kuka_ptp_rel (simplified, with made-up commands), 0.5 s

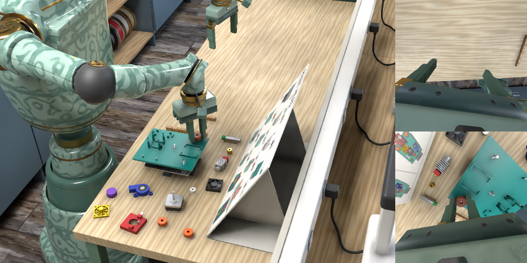R joints 98 23 -110 91 115 -84 134, 488 -100 74, 1 0 -100, -67 -74 0, 24. L joints 95 65 -92 113 121 -105 65, 432 316 151, 1 0 -100, -29 -96 0, 110. Torso joints 357. Base. Camera 974 -1251 1055, -31 73 -61, 94 34 -6

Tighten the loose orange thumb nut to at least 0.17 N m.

R: PTP_REL {A1 2.75, A2 -0.96, A3 -3.96, A4 -0.11, A5 1.51, A6 3.68, A7 27.20}
R: GRIP(38.7)
L: PTP_REL {A1 0.05, A2 -0.15, A3 -0.03, A4 -0.03, A5 0.04, A6 -0.07, A7 0.15}
SET_base({forward -0.1, left -0.2, turn_left -0.04})
